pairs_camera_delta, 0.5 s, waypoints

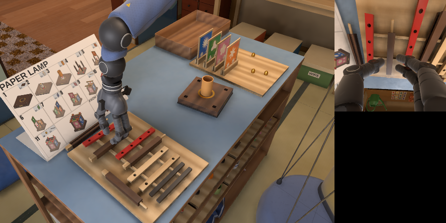R -192 75 972, -12 81 58, 77 44 -46, 28, tips 0 -26 176, 15 25 177, -15 25 178. Base. Camera 797, 0 -74 -68

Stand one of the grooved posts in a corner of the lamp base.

position x=-3 y=+28 z=+27 rotation rx=-2.3 ry=-0.9 rz=+0.9 grip=-1 thumb thumb_x=+0 thumb_y=+0 thumb_z=+0 index index_x=+0 index_y=+0 index_z=+0 middle middle_x=+0 middle_y=+0 middle_z=+0 | base forward=+0 left=+0 turn_left=+0.0
